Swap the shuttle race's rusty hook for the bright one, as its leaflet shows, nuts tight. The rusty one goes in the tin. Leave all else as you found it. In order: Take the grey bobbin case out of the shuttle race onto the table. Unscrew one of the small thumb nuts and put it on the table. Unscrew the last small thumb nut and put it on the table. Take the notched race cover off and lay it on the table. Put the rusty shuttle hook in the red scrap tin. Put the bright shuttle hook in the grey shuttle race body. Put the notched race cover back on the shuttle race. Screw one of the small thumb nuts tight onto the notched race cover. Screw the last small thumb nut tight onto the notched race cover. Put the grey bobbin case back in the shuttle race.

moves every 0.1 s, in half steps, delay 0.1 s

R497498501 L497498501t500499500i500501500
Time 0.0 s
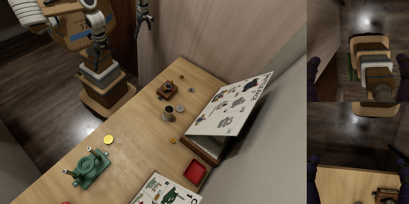C558 R439656410500600500557500582126t500426646i500574647e391579388 L488652472500600500443500418126t500575646i500426647e488578525

R497484501 Lt500488500i500512500
R499462502e491470520 Li500512500
R499446504e483452534 L499498504t500490500i500511500e496494501
R499436504e480446542 Lt500493500i500511500
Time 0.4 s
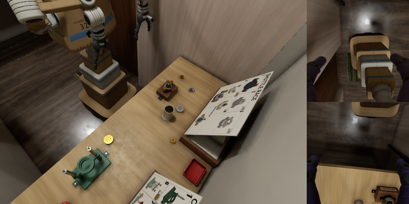C558 R439650409500600500557500582126t500426646i500574647e388573392 L488652472500600500443500418107t500562646i500438647e488577525

R499438504e482452542 Lt500494500i500511500
R497442501e486458544 Lt500495500i500511500
R497460501e493474531 Lt500494500i500511500
R499482502 Lt500493500i500511500
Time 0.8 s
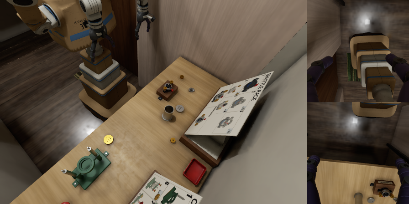C558 R439639410500600500557500582126t500426646i500574647e385566399 L488652472500600500443500418089t500556646i500450647e488577525

Lt500492500i500511500
R497498501 Lt500492500i500511500
Lt500492500i500512500
Lt500492500i500512500
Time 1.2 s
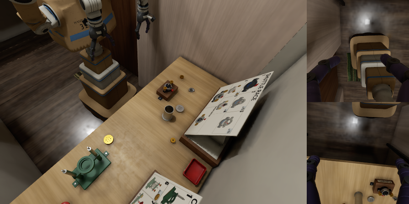C558 R439638410500600500557500582126t500426646i500574647e384564401 L488652472500600500443500418063t500545647i500465647e488577525

L497496503t500493500i500512500
R497496503 L496494505t500489500i500513500
Lt500488500i500507500
Lt500487499i500506499
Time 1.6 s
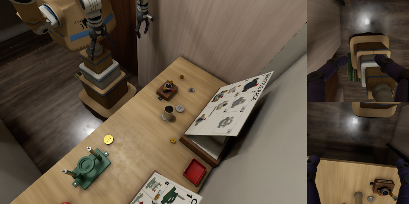C558 R439638410500600500557500582126t500426646i500574647e384564401 L488651472500600500443500418040t500534647i500478647e488577526

L497498501t500487499i500504499
Lt500496499i500507498
Lt500487495i500523491
Lt500496500i500500501
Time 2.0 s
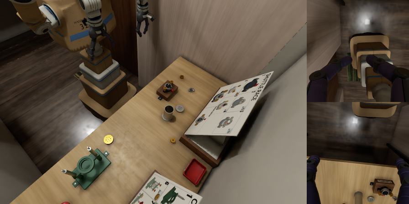C558 R439638410500600500557500582126t500426646i500574647e384564401 L488651472500600500443500418015t500520645i500489644e488577526

hold
Lt500501501i500496502
Lt500500501i500495501 B503499499
B509496497
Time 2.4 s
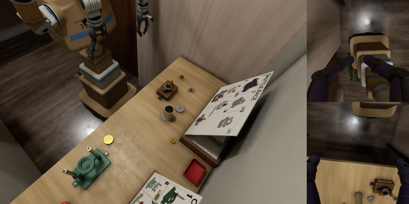C558 R439637410500600500557500582126t500426646i500574647e384564400 L488651472500600500443500418014t500517645i500487646e488577525

B515493494
B520490492
B525487490
R496498501 B530485488
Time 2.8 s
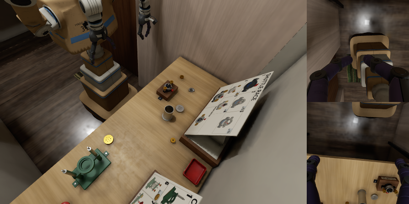C558 R442638400499600500559500580126t500426646i500574647e387564392 L492652461500600500441500419018t500517646i500483646e493577515

B535483486
B538482485
B541481484
B543479483
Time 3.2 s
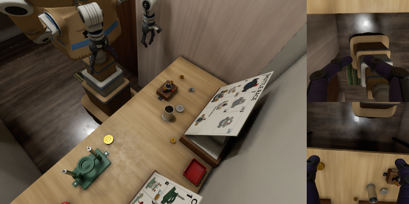C558 R446638382500600500563500578126t500426646i500574647e391564377 L499652441500600500437500422018t500517646i500483646e502577494

B544478483
B542479483
B542479483
B541480484
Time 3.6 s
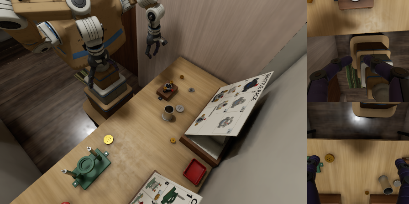C558 R450638361500600500567500574126t500426646i500574647e394564358 L505651417500600500433500426018t500517646i500483646e512577470

B539481485
B535483487
B532485488
B526487489
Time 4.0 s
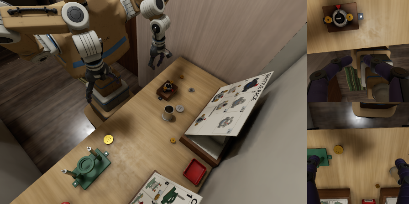C558 R452638343500600500570500572126t500426646i500574647e396564343 L510651396500600500430500428018t500517646i500483646e519577450

B520490492
B515493494
B509496496
hold
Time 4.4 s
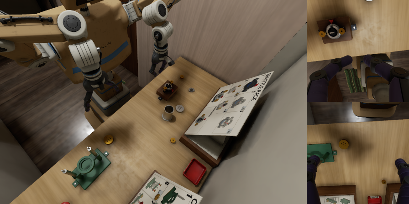C558 R453638335500600500571500570126t500426646i500574647e396564336 L512651387500600500429500430018t500517646i500483646e522576441

hold
hold
hold
hold
